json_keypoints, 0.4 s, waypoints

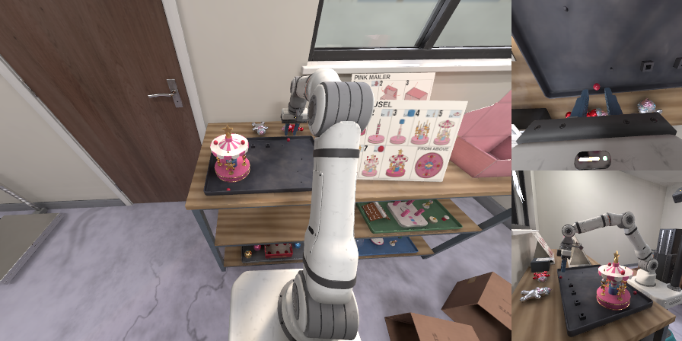R 709 -46 66, 17 1 -99, -1 100 1, 30. Base. Camera 5 147 518, 71 -3 -71, -4 -100 0
{"arm": {"points": [689.3, -47.4, 184.1, 709.5, -71.0, 65.6, 708.9, -21.2, 66.0]}, "base": [0.0, 0.0, 0.000]}

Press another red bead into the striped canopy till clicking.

{"arm": {"points": [691.1, -46.6, 176.9, 711.5, -70.5, 58.5, 711.0, -20.7, 58.8]}, "base": [0.1, 0.0, 0.000]}
